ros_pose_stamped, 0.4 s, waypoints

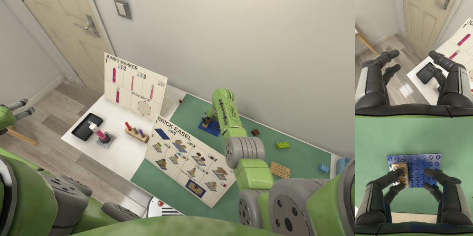R 542 -201 40, 1 1 -100, -50 -87 -2, 43, tips 18 -30 147, 18 29 147, -18 29 147, -18 -29 147. L 436 621 356, 77 28 -57, 34 -94 0, 62, tips 18 39 147, 18 -39 147, -18 -39 147, -18 39 147. Base. Head 0 60. Camera 98 1 870, 50 0 -87, 0 -100 0
right_pose: {position: {x: 0.5423, y: -0.2014, z: 0.0402}, orientation: {x: -0.966, y: 0.258, z: -0.005, w: 0.007}}
right_gripper: {position: 0.0430}
right_thumb: {thumb_x: 0.0183, thumb_y: -0.0298, thumb_z: 0.1470}
right_index: {index_x: 0.0184, index_y: 0.0292, index_z: 0.1468}
right_middle: {middle_x: -0.0184, middle_y: 0.0290, middle_z: 0.1467}
right_ring: {ring_x: -0.0184, ring_y: -0.0292, ring_z: 0.1467}
left_pose: {position: {x: 0.4357, y: 0.6206, z: 0.3560}, orientation: {x: -0.874, y: -0.152, z: -0.455, w: 0.081}}
left_gripper: {position: 0.0617}
left_thumb: {thumb_x: 0.0184, thumb_y: 0.0391, thumb_z: 0.1469}
left_index: {index_x: 0.0184, index_y: -0.0386, index_z: 0.1469}
left_middle: {middle_x: -0.0184, middle_y: -0.0386, middle_z: 0.1469}
left_ring: {ring_x: -0.0184, ring_y: 0.0386, ring_z: 0.1469}
base: {forward: 0.0000, left: 0.0000, turn_left: 0.000}
head: {pan: 0.001, tilt: 1.047}

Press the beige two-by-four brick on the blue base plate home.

right_pose: {position: {x: 0.5523, y: -0.1835, z: 0.0624}, orientation: {x: -0.965, y: 0.262, z: -0.002, w: 0.002}}
right_gripper: {position: 0.0442}
right_thumb: {thumb_x: 0.0181, thumb_y: -0.0300, thumb_z: 0.1468}
right_index: {index_x: 0.0184, index_y: 0.0295, index_z: 0.1469}
right_middle: {middle_x: -0.0184, middle_y: 0.0289, middle_z: 0.1468}
right_ring: {ring_x: -0.0184, ring_y: -0.0310, ring_z: 0.1472}
left_pose: {position: {x: 0.4358, y: 0.6209, z: 0.3562}, orientation: {x: -0.874, y: -0.152, z: -0.455, w: 0.081}}
left_gripper: {position: 0.0619}
left_thumb: {thumb_x: 0.0184, thumb_y: 0.0396, thumb_z: 0.1465}
left_index: {index_x: 0.0184, index_y: -0.0388, index_z: 0.1469}
left_middle: {middle_x: -0.0184, middle_y: -0.0388, middle_z: 0.1469}
left_ring: {ring_x: -0.0184, ring_y: 0.0388, ring_z: 0.1469}
base: {forward: 0.0001, left: 0.0006, turn_left: 0.001}
